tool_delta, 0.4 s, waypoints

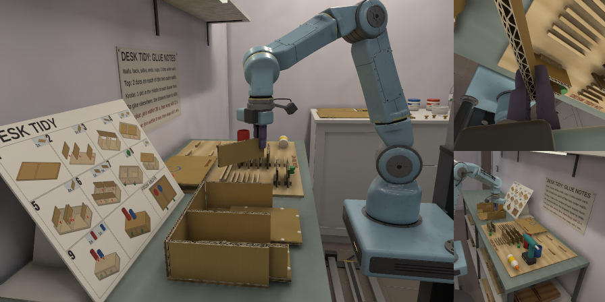R 83 203 811, 0 100 0, -59 0 81, 6. Base. Camera 1205, -1 26 96, 100 3 0

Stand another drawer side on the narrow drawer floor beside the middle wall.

R603373504500500550494
